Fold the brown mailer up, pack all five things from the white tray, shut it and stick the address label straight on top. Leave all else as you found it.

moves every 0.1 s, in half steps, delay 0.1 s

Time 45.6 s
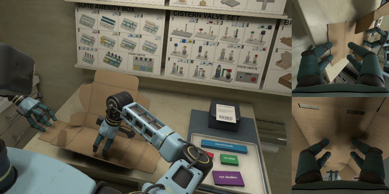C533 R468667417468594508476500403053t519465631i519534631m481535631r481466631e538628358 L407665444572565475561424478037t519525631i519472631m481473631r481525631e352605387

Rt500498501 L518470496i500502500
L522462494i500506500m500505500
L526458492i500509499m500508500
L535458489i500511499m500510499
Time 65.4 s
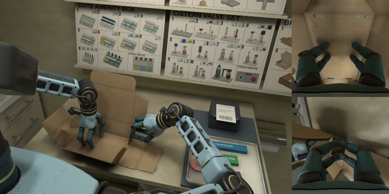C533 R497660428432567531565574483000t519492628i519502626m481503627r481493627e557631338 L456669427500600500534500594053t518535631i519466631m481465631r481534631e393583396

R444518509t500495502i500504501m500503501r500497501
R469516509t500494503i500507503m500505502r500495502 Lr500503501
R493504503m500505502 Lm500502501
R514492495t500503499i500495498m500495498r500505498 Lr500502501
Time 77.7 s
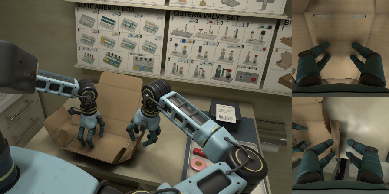C533 R504649409480596518592524470030t519476631i519523631m481523631r481477631e561612342 L456669427500600500534500594053t518534631i519465631m481466631r481535631e393583396

R514472495 Li500499500
R516450495500500503500t500495500r500494500 Lr500496500
R519432494 Lm500502500
R516436495 Lt500500501
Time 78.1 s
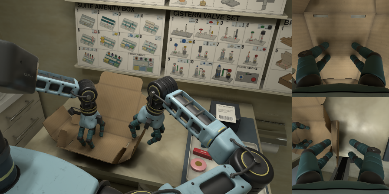C533 R507644409477596519592528471043t519470631i519529631m481529631r481471631e563611339 L456669427500600500534500594053t518534631i519465631m481465631r481535631e393583396

R510460497 Lt501500501i500499501
hold
Lm500502501
Li500499501
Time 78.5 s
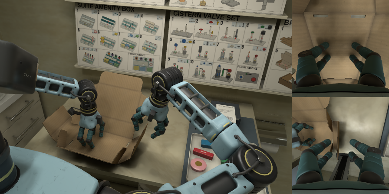C533 R509637408477595519592528471044t519470631i519530631m481530631r481470631e563608339 L456669427500600500534500594053t518534631i519465631m481466631r481533631e393583396

R497500500
R491500491498514499500t500502500i500497500m500497500r500503500 Lr500499500
R480500473494540501500t500507498i500489498m500489498r500511498 Li500500501r500500501
R471502459492562501500t500503500i500496500m500496500r500504500
R464504451490574503500t500500501i500501501m500501501r500499501 Lr500501501
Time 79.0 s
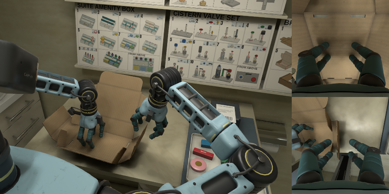C533 R508637406479596520589527463038t519473631i519527630m481526630r481473631e564608338 L456669427500600500534500594053t518534631i519465631m481466631r481532631e393583396

R462504450490578503500 Lr500502500
R460506453489578502500
R455508457489578502500t500503499i500496499m500496499r500504499 Lr500502500
R451512462489578502500t500506498i500490498m500490498r500510498 Lt500500499
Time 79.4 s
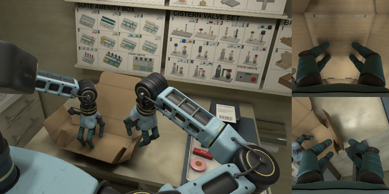C533 R502638398487597523562526426038t519473631i519527631m481527631r481473631e564607338 L456669427500600500534500594053t519535632i519466631m481466631r481532631e393583396

R444516469489578502500t500503499i500497499m500497499r500504499e470492545 Lr500503500
R439520475489578502500t500499501i500502501m500502501r500498501e462494552
R434522479489578502500r500495501 Li500499500
R431524482490578503500 Lm500501500r500503500
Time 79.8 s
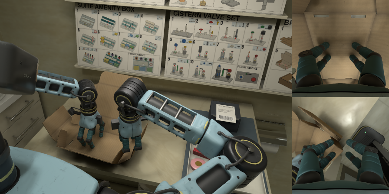C533 R493640392497598520521521405030t519476630i519523630m481522630r481478630e559606345 L456669427500600499534501594052t519534631i519466631m481467631r481533631e393583396

R427528484496574502500e447488556
R423532486506564499500m500501500e440486555 Lt500500501
R414538489521546495500e429488557 Li500499501r500504501e499510502
R401546493540526489500e408492562 Lm500500501e500508503
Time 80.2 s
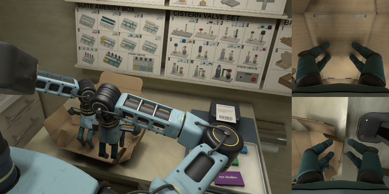C533 R481645389504598518478518404034t519475631i519525631m481525631r481475631e549605355 L456669427500600499534500594052t519534631i519466631m481466631r481533631e393584396

R409554503547510487500e410482556 Lt500500501
R437558516538502488500e432486539
R472560532522498494500e464496519
R499560542
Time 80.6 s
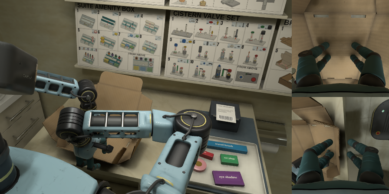C533 R466654389515591539469542414034t519475631i519525631m481525631r481475631e534603365 L456669427500600500534500594052t518534631i519466631m481466631r481535631e393584396

R509552541t500506500i500495500m500495500r500505500 Lr500501500
R510534530 Li500499501
R505518516502500501500t500506500i500494500m500495500r500505500
Rt500506500i500494500m500495500r500505500
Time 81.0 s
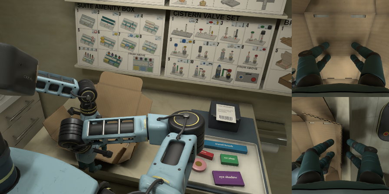C533 R466663396515589542470545416027t519479631i519522631m481522631r481478631e533605366 L456669427500600500534500594052t518534631i519466631m481466631r481535631e393584396

Rt500506500i500495500m500495500r500505500 Lr500499500
Rt500506500i500494500m500495500r500505500
Rt500506500i500494500m500495500r500505500 Lt500501500
Rt500506500i500494500m500495500r500505500
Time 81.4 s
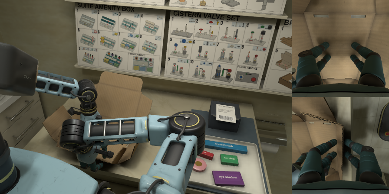C533 R467663396515589543470546416014t519486632i519516631m481517631r481483631e533605365 L456669427500600500534500594052t518534631i519466631m481466631r481536631e393584396

Rt500506500i500494500m500495500r500505500
Rt500506500i500494500m500495500r500505500
Rt500501499i500494500m500495500r500505500 Lr500498500
Ri500499500m500495500r500505500 Lt501501500
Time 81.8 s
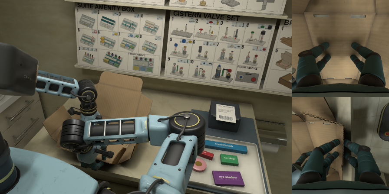C533 R467663396515589543470546416001t519492632i519510632m481511631r481489631e533605365 L456669427500600500534500594052t518534631i519466631m481466631r481536631e393584396

R500502503i500500499m500499500r500505500
R503500507499500502500t500505498i500493497m500496498r500504498
R505498514492500504500t500511496i500484493m500487494r500512494 Li500499500r500497500
R508496520483500507500t500515493i500475487m500478488r500519489
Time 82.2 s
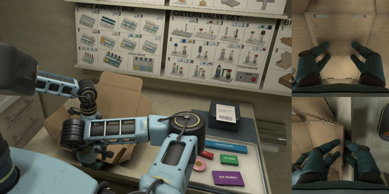C533 R467663397515589543470545416001t519492631i519509632m481509632r481493631e534605365 L456669427500600500534500594052t519534631i519466631m481466631r481536631e393584396

R508496526471500509500t500515492i500474485m500476486r500521487
R510496527463500513500r500520488 Lr500496500
R510498527458500514500t500514493i500475486
R508500526455500517500 Lt499500500
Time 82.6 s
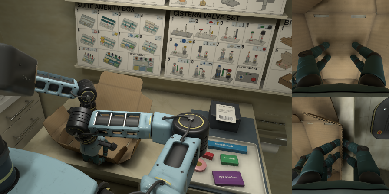C533 R468662399511595530468531411000t519494630i519507631m481507631r481494630e535606364 L456669427501600500534500594052t519535631i519466631m481466631r481535631e393584396

R508502526455500517500
R510504527455500517500 Lm500499500r500496499
R508506523465500514500
R505506516479500509500 Lr500496499
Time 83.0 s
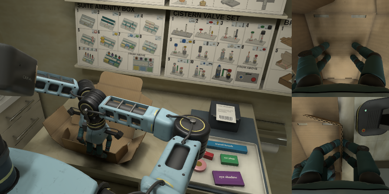C533 R469661403501600503467503406000t519494630i519507631m481507631r481494630e535608365 L456669427501600500533500594052t518535631i519466631m481466631r481535631e393584396

Lt500499500i500498501r500499500
Lr500502501
R500508503 Lm500499501
Li500498502
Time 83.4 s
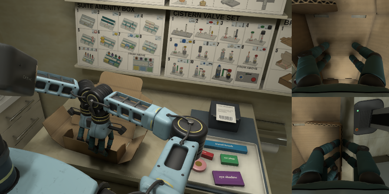C533 R469661404497600493467493406000t519494630i519507631m481507631r481494630e534609365 L456669427500600500533500594052t518535631i519466631m481466631r481532631e393584396

L496504499t500504501i500493502m500493501r500508501
L494484501t500505501i500492502m500492501r500510501
L493462503t500506500i500490501m500492500r500510500
L493440503t500502500i500494500m500498500r500504500
L488424503t500490500i500508499m500511500r500490500
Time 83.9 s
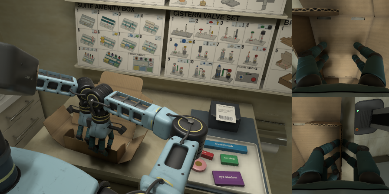C533 R469661404497600493467492406000t519494630i519507631m481507630r481494630e534609365 L455666427500600500533500594065t518540631i519459632m481459631r481541631e392583396

L477412511t500489500i500508499
L472418514503516502500t500495500i500510499r500490500
L475442517508540503500t500497499i500505499e480474490
L480468518511564505500t500498500i500505500
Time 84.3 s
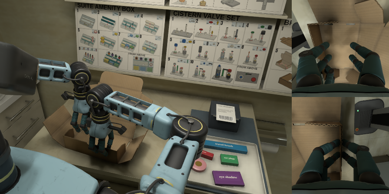C533 R469661404497600493467493406000t519494630i519507631m481507630r481494630e534609365 L451651429500600501538499592048t518531631i519467631m481470632r481531632e387577393

L480484520513576507500t500495499i500505499m500506498r500494498
L479490522514580505500t500499500i500501500m500501499r500499499
L479492522514580505500i500501500
L479492522514580505500
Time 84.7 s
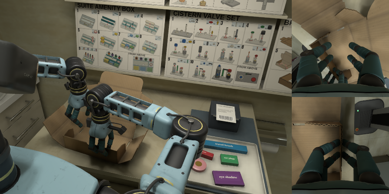C533 R469661404497600493467493406000t519494630i519507631m481507630r481494630e534608365 L448648433500600509575494566041t518528631i519471631m481473631r481527630e383575393

L479494522515580506500
L479494522515580506500
L478494524515580503500e466506495
L478494524514578505500
